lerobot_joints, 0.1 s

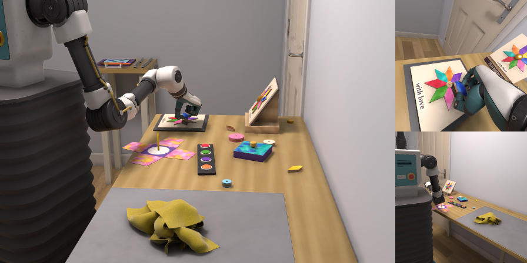R joints 3 15 102 5 -67 36, 476 -318 24, 10 18 -98, 89 -46 0, 11, tips 17 29 107, 18 64 108, 7 45 63, -10 42 56, -22 42 51. Torso joints 388. Base. Camera -1020 -1082 568, 85 41 -33, 43 -90 -1
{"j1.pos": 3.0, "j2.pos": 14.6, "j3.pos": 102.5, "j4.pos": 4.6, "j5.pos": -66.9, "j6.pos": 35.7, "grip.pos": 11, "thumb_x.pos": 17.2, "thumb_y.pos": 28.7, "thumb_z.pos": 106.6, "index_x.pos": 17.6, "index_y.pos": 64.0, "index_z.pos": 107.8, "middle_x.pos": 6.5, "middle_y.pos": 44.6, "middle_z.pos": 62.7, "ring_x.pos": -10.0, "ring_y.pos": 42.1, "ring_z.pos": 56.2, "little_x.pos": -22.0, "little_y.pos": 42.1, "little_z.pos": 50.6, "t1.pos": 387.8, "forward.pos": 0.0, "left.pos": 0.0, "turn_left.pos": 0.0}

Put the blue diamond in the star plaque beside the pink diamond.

{"j1.pos": 2.8, "j2.pos": 14.3, "j3.pos": 101.4, "j4.pos": 4.6, "j5.pos": -65.6, "j6.pos": 35.2, "grip.pos": 0, "thumb_x.pos": 17.3, "thumb_y.pos": 34.1, "thumb_z.pos": 104.2, "index_x.pos": 18.9, "index_y.pos": 56.7, "index_z.pos": 104.7, "middle_x.pos": 6.5, "middle_y.pos": 44.1, "middle_z.pos": 63.3, "ring_x.pos": -10.5, "ring_y.pos": 41.6, "ring_z.pos": 56.8, "little_x.pos": -21.4, "little_y.pos": 41.7, "little_z.pos": 50.8, "t1.pos": 387.8, "forward.pos": 0.0, "left.pos": -0.1, "turn_left.pos": 0.0}
